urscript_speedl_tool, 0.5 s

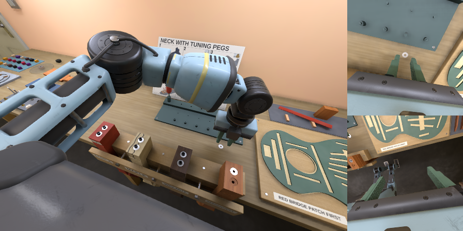R 403 143 -39, 0 100 0, 94 0 -34, 110. L 184 401 237, -1 100 0, 94 1 -34, 28. Base. Head 20 48. Camera 445, 0 74 67, 100 0 0

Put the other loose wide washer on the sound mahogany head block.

speedl(in_tool([0.000, 0.000, 0.000, 0.00, 0.00, 0.00]), a=5) # right
rq_move(0) # right
speedl(in_tool([-0.001, 0.001, 0.050, 0.00, 0.00, 0.00]), a=5) # left
rq_move(189) # left
set_base([0.000, 0.000, 0.000])
set_head([0.00, 0.00])
